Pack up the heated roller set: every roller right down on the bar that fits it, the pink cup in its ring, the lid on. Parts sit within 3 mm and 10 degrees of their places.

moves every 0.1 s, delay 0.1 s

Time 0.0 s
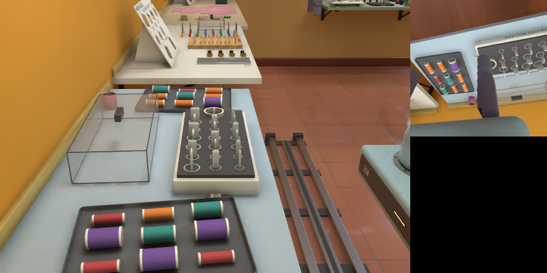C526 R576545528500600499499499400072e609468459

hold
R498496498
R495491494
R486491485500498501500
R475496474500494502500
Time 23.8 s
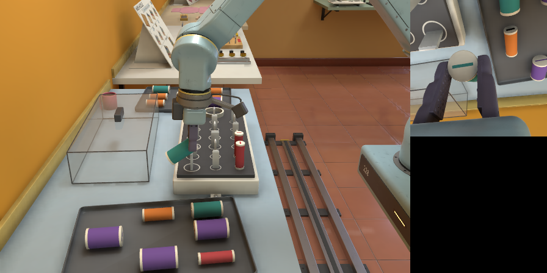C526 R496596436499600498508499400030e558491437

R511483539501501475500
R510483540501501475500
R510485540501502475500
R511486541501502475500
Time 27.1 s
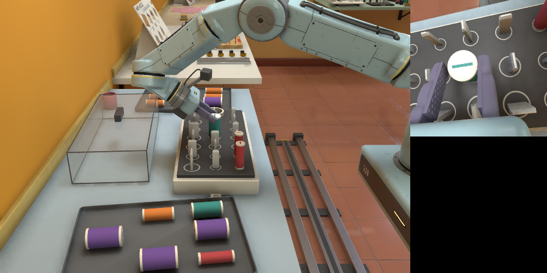C526 R509603487581559498499498400035e532532460

R496482478500499503500
R494484460500499507510
R492489449500499513500
R491496445500498519500
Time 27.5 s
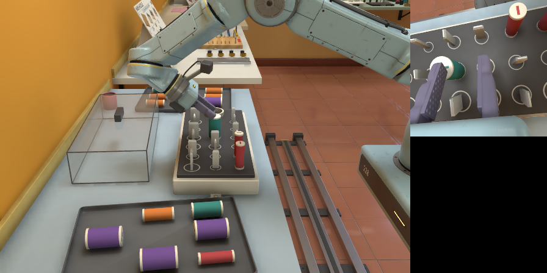C526 R507596475576565499501498400042e534524455

R490501444500498523500
R490503444499498525500
R490505445499498526500
R490506445500498527500
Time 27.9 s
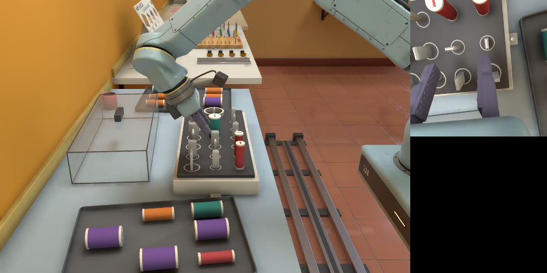C526 R504597450550587500505498400045e543507443

R490507445499498526500
R490507445499498526500
R490509447499498526500
R490510447499498526500
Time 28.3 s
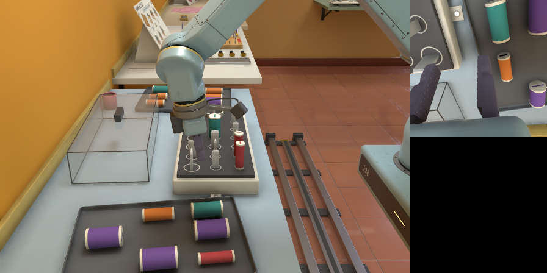C526 R500600426513599500508499400045e553496432

R490511446498498527500
R490512446498498527500
R490514447498498526500
R490516447499498524500
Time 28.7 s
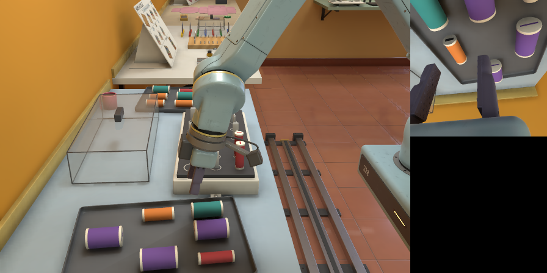C526 R497605403474597496511499401045e559492418

R490519450499499519500
R491522455499499514500
R494521470500499508500
R497517484500500503500
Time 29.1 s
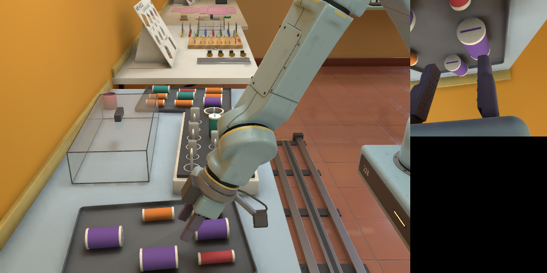C526 R494614382451587493513500401045e562500396

R498510494
R499504498
hold
hold
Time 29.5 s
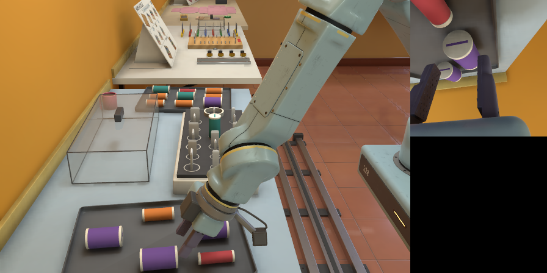C526 R493617380450586494512500401045e561505390

R497506500500500502500
R494511500500500504500
R493515501500500505500
R493515501499500506500
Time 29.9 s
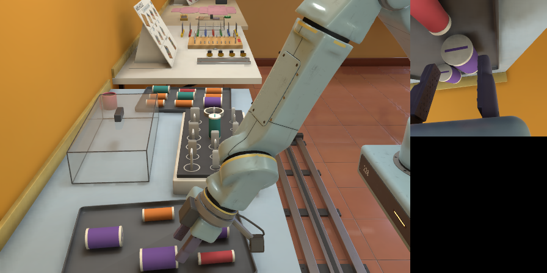C526 R491621379447584493513500401045e560507389

R494513501499500505500
R495508501500500503500
R497503501500500502500
R499502501500500501485
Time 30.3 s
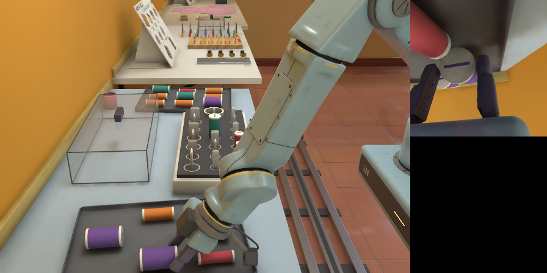C526 R489625380442581493513500401045e557512386

R500501502
hold
hold
hold
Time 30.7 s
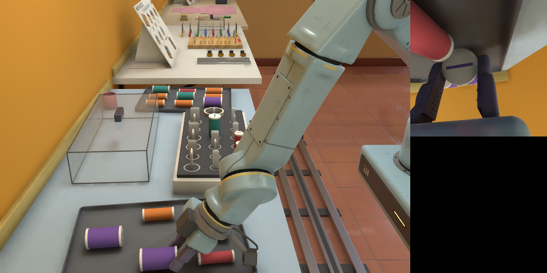C526 R489626380441580493513500401037e557513386

hold
R500499500
R500492502500500500490
R501483506500500499500
R502473516501501493500
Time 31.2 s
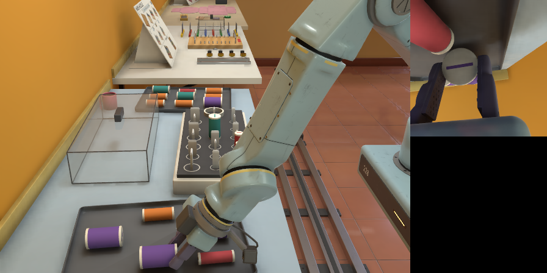C526 R489623381441581493513500401036e557512387

R503469525501501486500
R503471529501501481500
R503477528502501478500
R502480527502501476500
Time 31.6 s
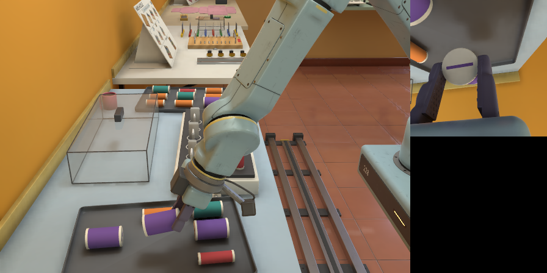C526 R490611391460591495511500401036e558500401

R503480527501501476500
R503482528501501476500
R503483527501501477500
R503483528501501476500
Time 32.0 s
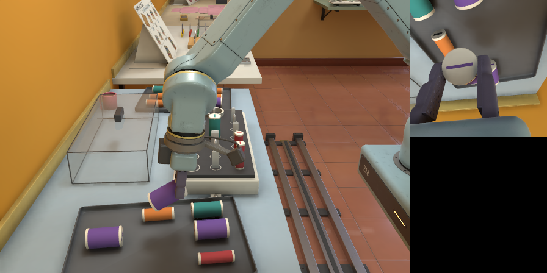C526 R491603403494600499509499400036e554498416

R504484529501501476500
R504485529501502477500
R503485529501502477500
R503486529500502477500
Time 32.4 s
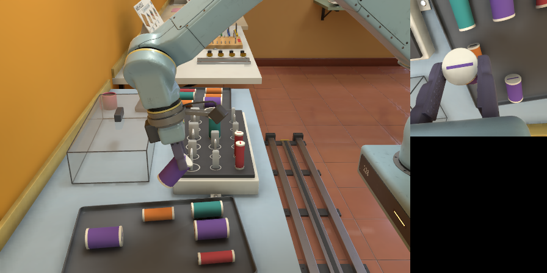C526 R492595416528596500506499400036e547503424

R503487529500502477500
R504489529501501478500
R504490527501501479500
R503491525500501481500
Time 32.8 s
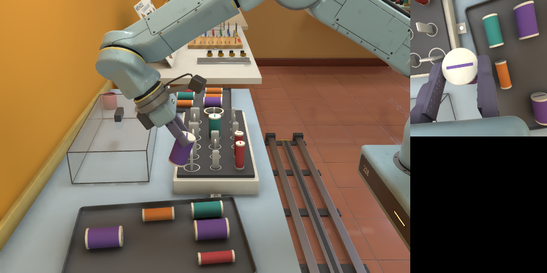C526 R493590428558582501503499400036e539513431

R503492524500501482500
R503495526500501484500
R503498531500501487500
R503504530500501490500
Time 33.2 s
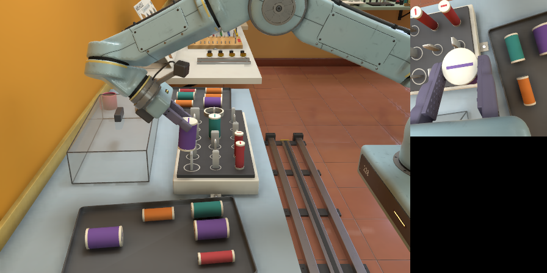C526 R494586441577563500501498400036e531527439

R502512518
R501514507
R501507502
R500501501500500500500
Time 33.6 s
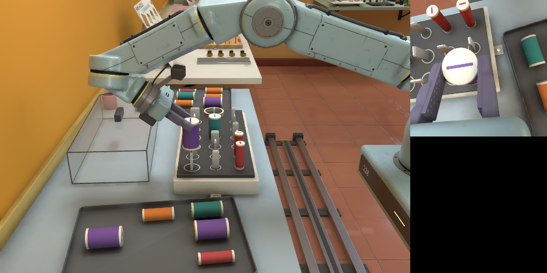C526 R495591446580560499500498400036e530532442

hold
hold
R500503500
R501507500500501500500
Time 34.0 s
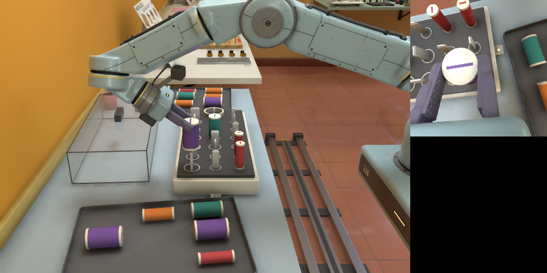C526 R495591446580560499500498400036e530532442

R500514500
R500519501
R500522500
R500522500
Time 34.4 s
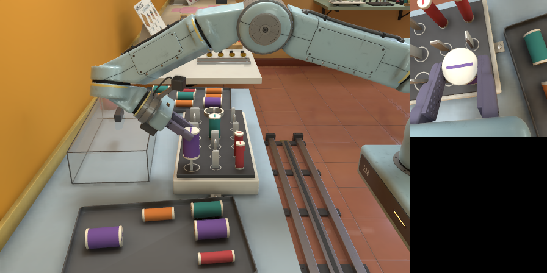C526 R495598447580559498499498400036e528536442

R500517500
R500510500
R500504500
hold
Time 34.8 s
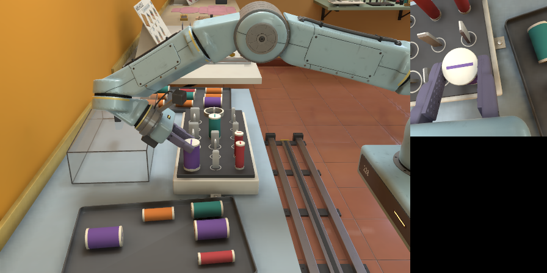C526 R495603447580560498499498400036e527539442

hold
hold
R500500500500500500510
R500500500500500500505
hold
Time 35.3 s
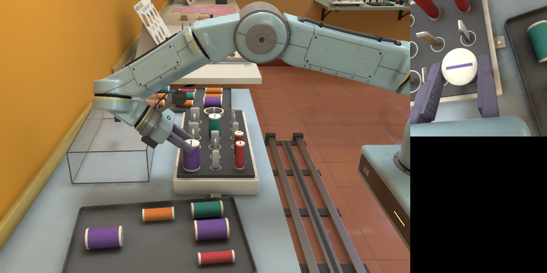C526 R495604447580560498499498400042e527539442

hold
R500495499
R500487498
R495482490500499503500
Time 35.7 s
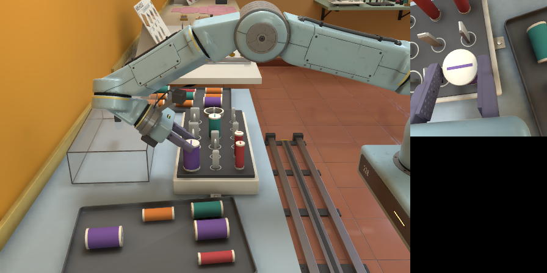C526 R495602446580560498499498400041e527539442

R486481476500499509500
R482487468500498514504
R483495470500498518500
R484501473500498520500
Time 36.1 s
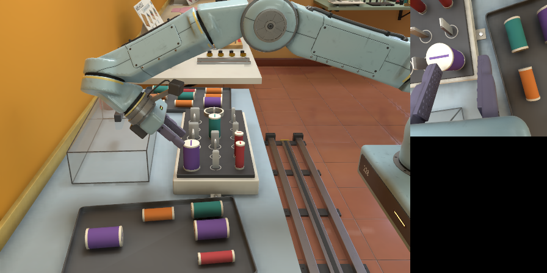C526 R489596436570571500502498400045e529533437

R483504473500498523500
R482506470500498524500
R482507470499499525500
R482509471499498525500
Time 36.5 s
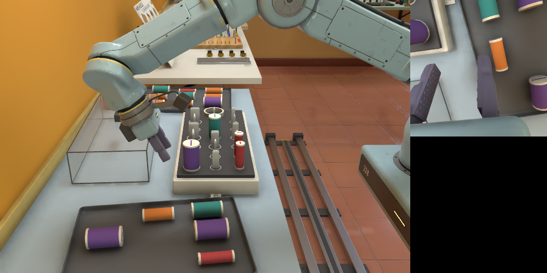C526 R482598423542591501506498400045e534521431

R482510471499498525500
R481511469499498526500
R481512470499498527500
R483514472499498526500
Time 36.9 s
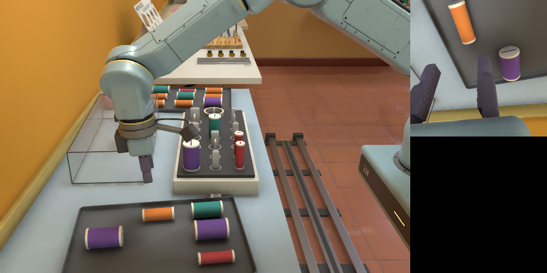C526 R475603410506600499509498400045e540512425

R483516473499498525500
R482520473499498523500
R483524473499498521500
R488525480500498514500
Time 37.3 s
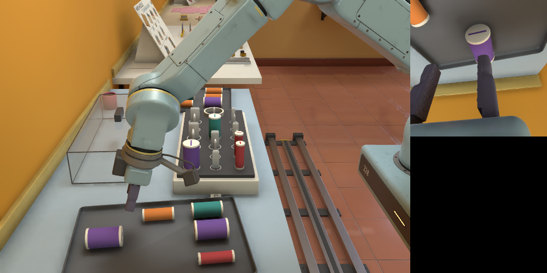C526 R467610397470595496512499401045e544510417

R493521489500499507500
R497512497
R499504499
R500500500
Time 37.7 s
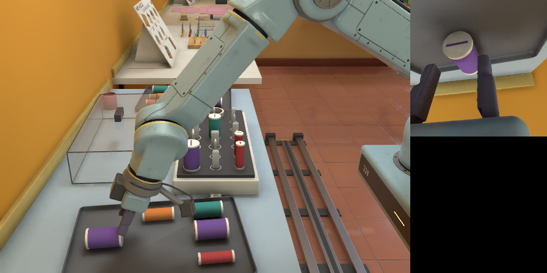C526 R465617393461592495513500401045e542515411

R500501500
hold
hold
R498506501500500501500
R496512501500500503500
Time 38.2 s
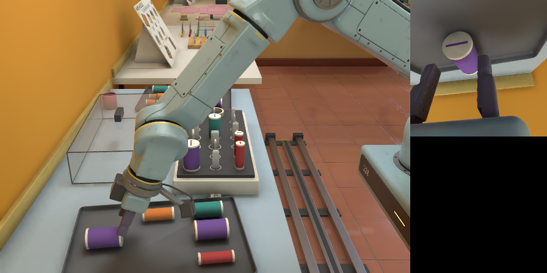C526 R465618393461592495513500401045e542515411

R495515501500500504500
R495515501500500504500
R496512501499500504500
R497509501
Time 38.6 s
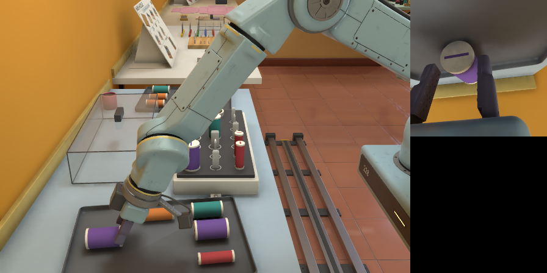C526 R463623393457590495513501401045e540519409

R498504501500501501500
R499501501500500501485
R500500501
hold
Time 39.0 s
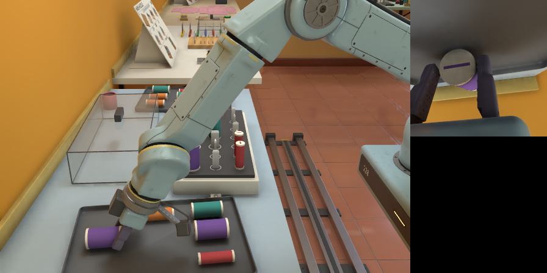C526 R462626393454589494513500401045e539521409

hold
hold
hold
R500499500
R501492502500500500490
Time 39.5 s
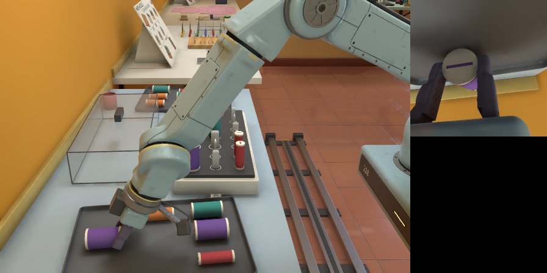C526 R462626394454589494513500401036e539521409

R503484507500500499500
R508476519501496495500
R513472531502491491500
R515472538503486486500
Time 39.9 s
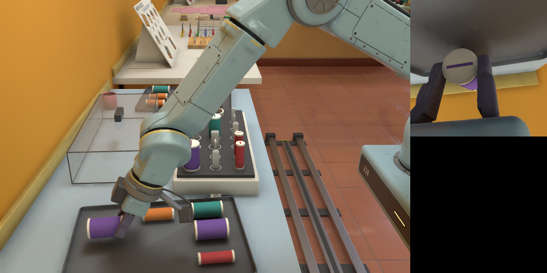C526 R464620398457590494515500401036e541516414

R517475539504482481500
R518479538506480479500
R518480539508479478500
R518481539510478479500
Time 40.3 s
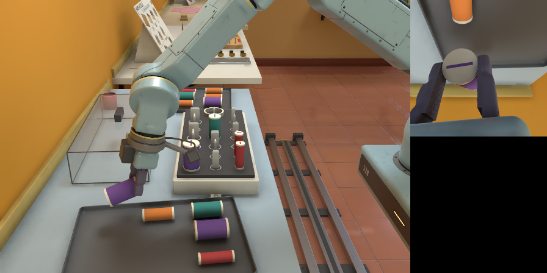C526 R471609414483598493539500408036e542509435

R518483541512478479500
R518483543514478480500
R518483544515478481500
R518484544517478482500
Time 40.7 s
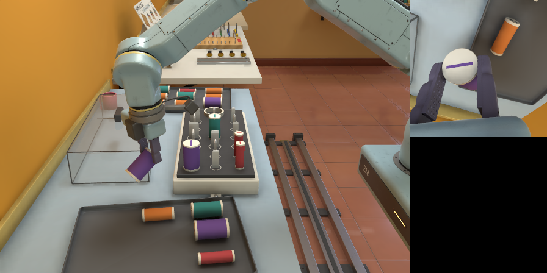C526 R479600434516598513570499428036e541510440

R518484544519477484500
R517485545521477486500
R517485546522478488500
R517486547523477489500
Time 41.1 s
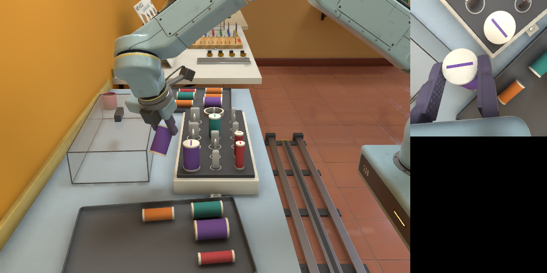C526 R485593451526587542587498451036e542508437

R517487547523477491500
R516488547523478494500
R517490549523479496500
R517495549518483497500
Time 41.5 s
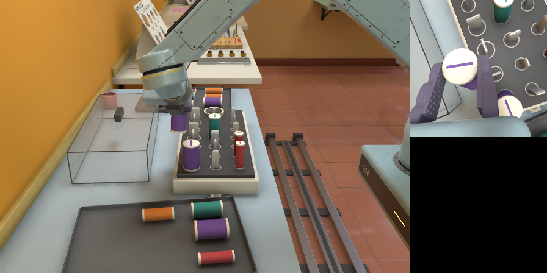C526 R492588472516564576598498482036e546503432

R516500546513488498500
R511508532507494500500
R505513514
R502510504
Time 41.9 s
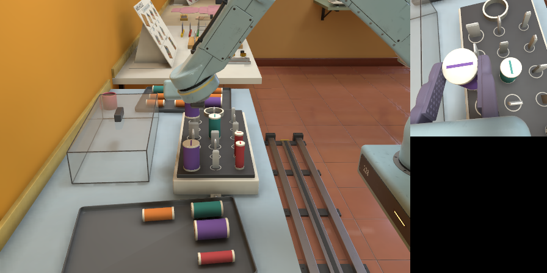C526 R498588491502547588600497500036e547501433

hold
hold
hold
R500503500
R500507500
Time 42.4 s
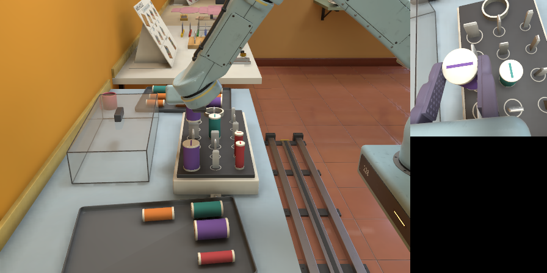C526 R499590492501547588600498500036e546503433

R499514500
R500519500
R500522500
R500521500
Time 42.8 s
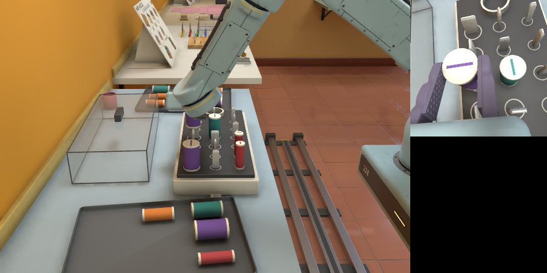C526 R499596492501547588600497500036e544506433

R500516500
R500510500
R500505500
hold
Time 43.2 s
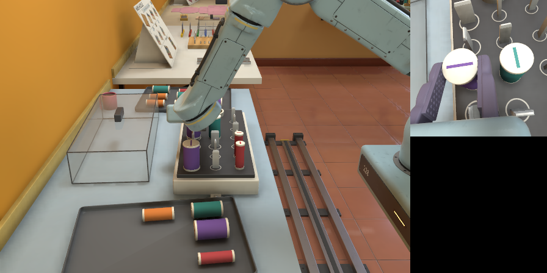C526 R499603492501547588600498500036e540511433

hold
R500500500500500500510
R500500500500500500505
hold
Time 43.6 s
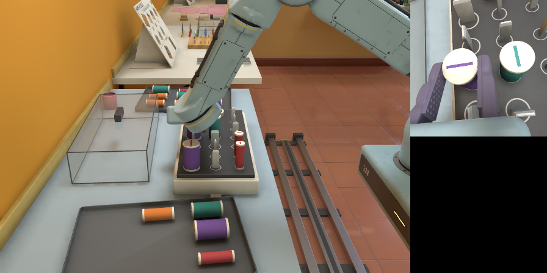C526 R499604492502547588600497500039e540512433

hold
R500498500
R501491499
R502483495
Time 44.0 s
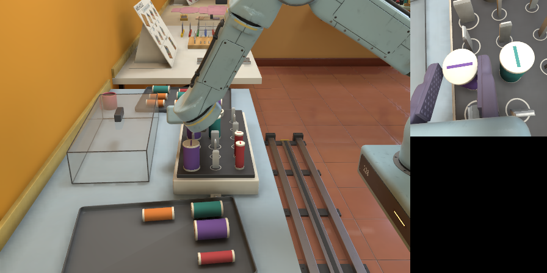C526 R499603492501547588600497500041e540511433

R505480479497502500500
R507480461493506501488
R509486450487513502500
R510492445480519502500
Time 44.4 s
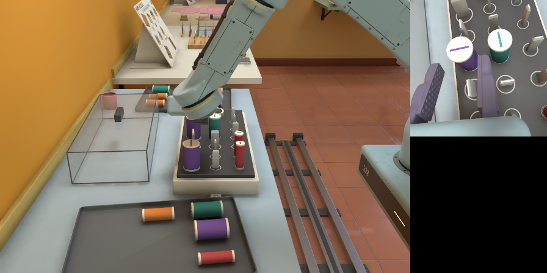C526 R502595480506553584600498493037e546504430

R509497445477521504500
R509500446476522507500
R509502447476523509500
R508502447477524511500e511488516
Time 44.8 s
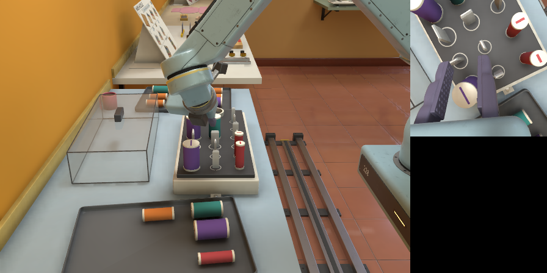C526 R506593456524579557593498464029e551497432

R507504446478524513500
R508505447479524515500
R507506448481524516500
R507507448483524518500
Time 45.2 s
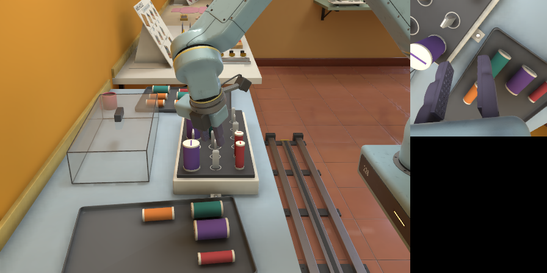C526 R510595433520596521575499434029e557491437

R506509450485523519500
R506510452486522520500
R505511455488521519500
R505512459491519519500
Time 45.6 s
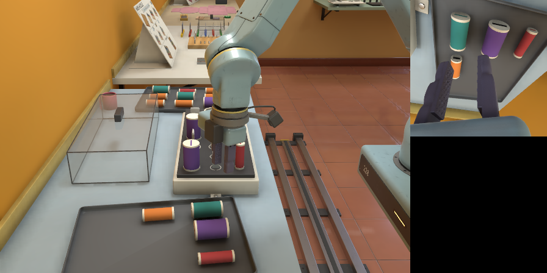C526 R513599412494600497549500413029e563486435

R504511466494516516500
R504510472495513513500
R503510477496511511500
R503512477497510511500
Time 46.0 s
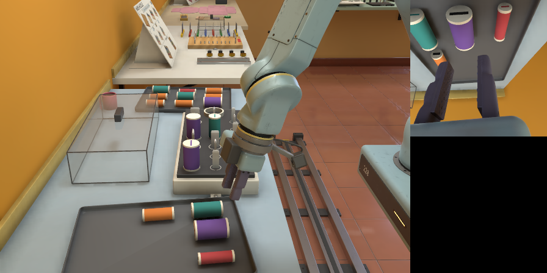C526 R515604398471595491528500404029e568485419

R504518474498509510500
R504524471499509509500
R503524477500507507500
R502522487500503504500e497519473
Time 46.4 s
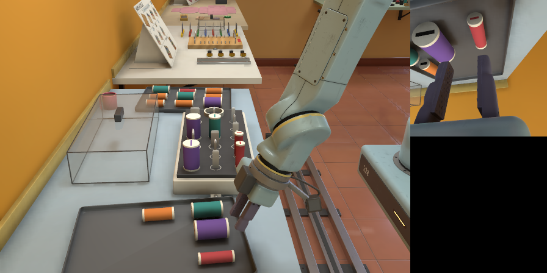C526 R517613387457590494515500401029e572491397

R501515496
hold
hold
hold
